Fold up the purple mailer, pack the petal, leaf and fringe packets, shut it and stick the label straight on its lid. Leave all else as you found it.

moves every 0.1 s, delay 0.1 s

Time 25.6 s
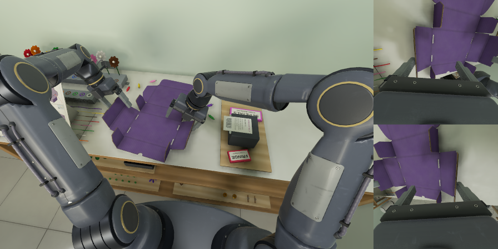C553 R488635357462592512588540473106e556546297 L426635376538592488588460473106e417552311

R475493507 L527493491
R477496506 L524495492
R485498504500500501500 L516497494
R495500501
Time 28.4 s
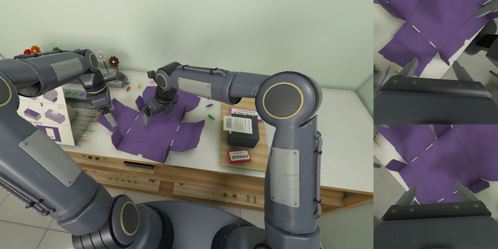C553 R464636364468594512566513574103e542556309 L423634360508599492532490406091e419542295

R470518508510471499500 L500504480505531502500
R470527508509476500500 L501506481505529502500
R474536507506485500500 L501513482505527503500
R480541505 L501520485504523502500
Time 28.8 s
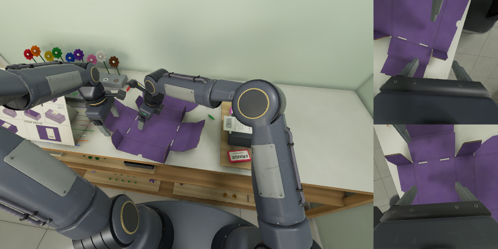C553 R451645368464593511531501595100e534567317 L423637352502600498487498401088e419539286

R488536503 L501527491502513501500
R494527501 L501530497500504501497
R498521500500500501500 L501527500
R500517500 L501520501
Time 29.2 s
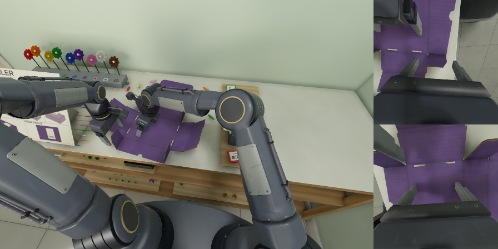C553 R446660369464593511529500596100e527577321 L423649349500600500470500405088e419540288

R502513499 L501511500
hold
hold
hold
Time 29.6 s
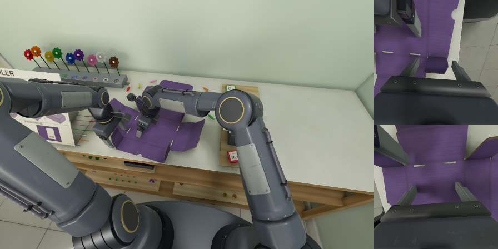C553 R445661370463592511529500596100e527578322 L423653350500600500471500404085e417542293

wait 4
L499499500
hold
L500500500
hold
hold
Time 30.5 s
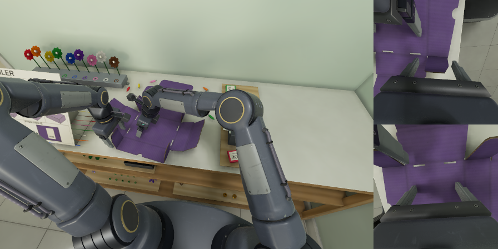C553 R445661370463592511529500596100e527578322 L422653350500600500471500404085e417542293

L501499504
L502499508
L502498508
L502496506
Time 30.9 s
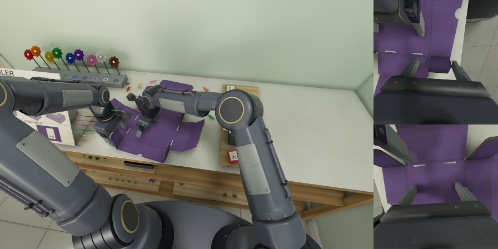C553 R445661370463592511529500596100e527578322 L423653353500600500471500404085e417542294

L503495505
L503494507
L503494508
L504493509
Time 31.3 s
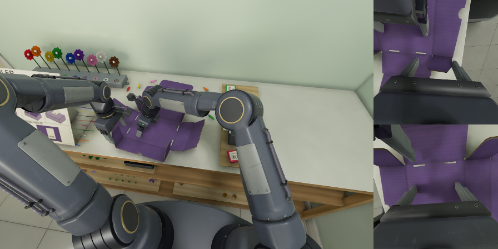C553 R445661370463592511529500596100e527578322 L423651355499600499471499404086e418543295

L505493511
L505492513
L506492515
L507493517
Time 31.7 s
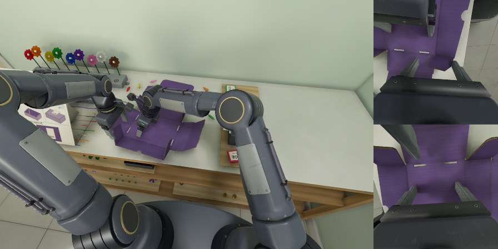C553 R446661371463592512530500595099e527578322 L424648358499600498471498404086e418543296

L507494520
L508496521
L508499522
L508502522
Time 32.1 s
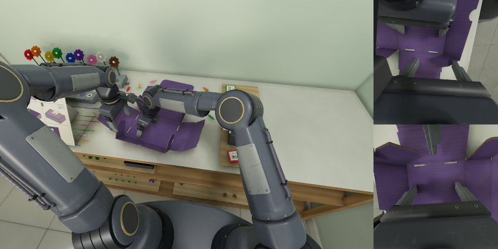C553 R445661371463592512530500595099e527579322 L427645365499600498471498404086e419544300

L508506521
L507508520
L506510516502500499500
R502511497500499498490 L505510512
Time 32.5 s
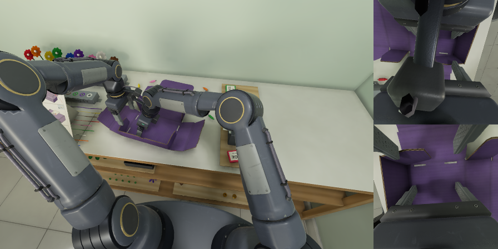C553 R445661370463592512530500595099e527578322 L430646374499600499471498404085e420548307

R505500497 L503508506
R510486495500499498475e510491498
R513468495500500499500 L501504500
R514455493500500500471
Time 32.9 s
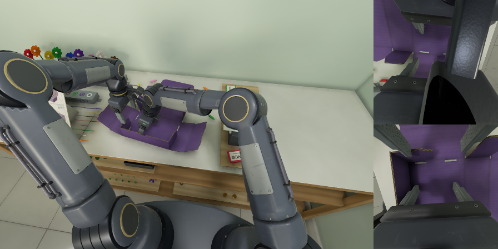C553 R448657369464593511529500596080e529577321 L431647376499600498471498404085e420549310

R514458483
R512466473500500500489
R504478465
R494488462
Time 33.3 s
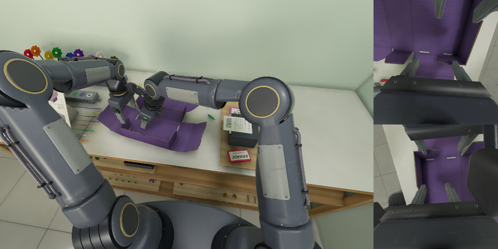C553 R453641361464593512529500596050e537564315 L431647376499600498471498404085e420549310

R485503470
R481516482
R483524493
R487526500
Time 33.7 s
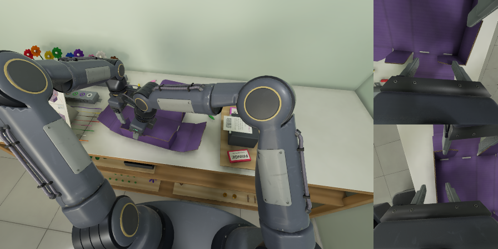C553 R446644350464593511529500596050e534560311 L431647376499600498471498404085e420549310

R489527502
R490523502
R495513501
R499504500
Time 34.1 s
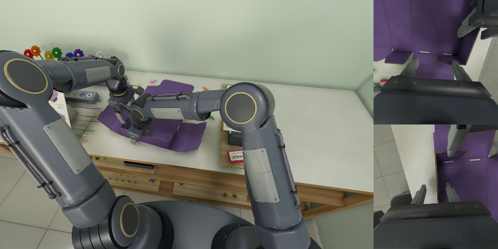C553 R442654351464593511529500596050e527566314 L431647376499600498471498404085e421549310

hold
hold
R501499500500500500460
R501499500500500500460
R501499499500500500460
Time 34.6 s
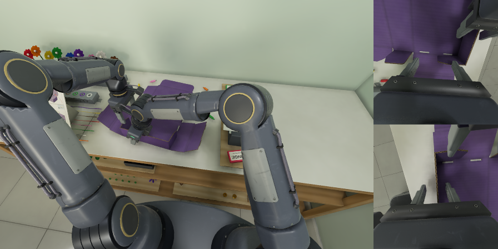C553 R442655351464593511529500596050e527567314 L431647376499600498471498404085e420549310

hold
hold
R500500499500500500460
hold
